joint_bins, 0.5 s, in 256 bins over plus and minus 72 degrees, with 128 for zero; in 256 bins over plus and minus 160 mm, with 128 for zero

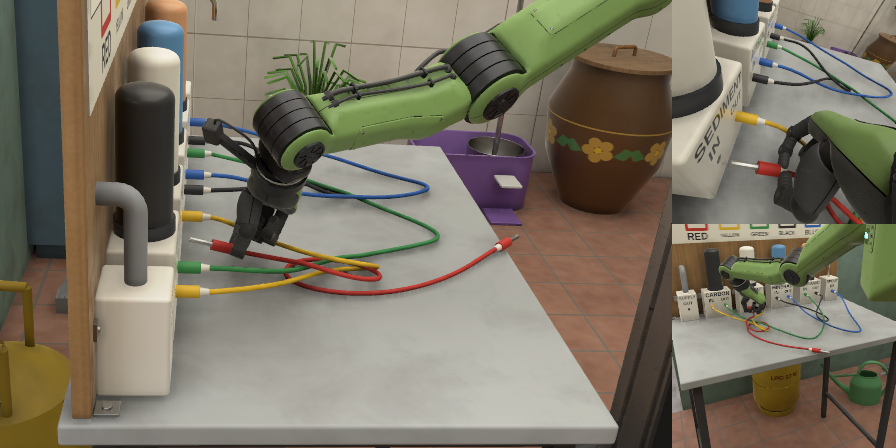R joints 39 37 44 -100 142, 463 -594 798, 24 -21 -95, -94 -28 -18, 0, tips 16 37 107, 23 52 108, 7 45 62, -11 43 56. Torso joints 679. Base. Camera 1360 -106 1317, -84 -34 -41, -41 91 9

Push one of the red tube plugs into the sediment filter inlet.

128 128 128 128 128 1 128 133 124 129 123 124 128 128 128 128 128 128 128 128 128 128
